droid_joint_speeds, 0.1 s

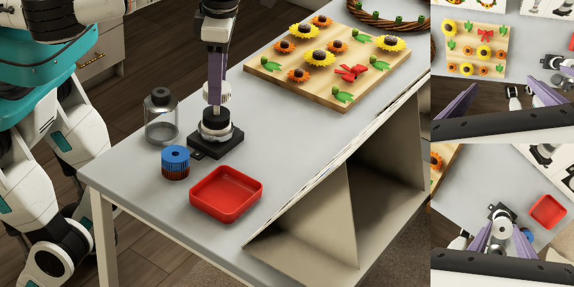R joints 106 20 -96 79 -75 93 -137, 508 -82 129, 0 0 -100, 27 -96 0, 52. L joints 130 26 -115 69 -55 98 -143, 522 196 259, 0 0 -100, 0 -100 0, 128. Torso joints 305. Camera 943 -1141 889, -30 73 -61, 92 40 3

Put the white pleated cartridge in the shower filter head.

[-0.05, 0.02, -0.16, 0.08, -0.02, -0.19, 0.02, 0.67, 0.01, -0.01, 0.00, -0.01, 0.01, 0.02, 0.00, 0.00, -0.007]
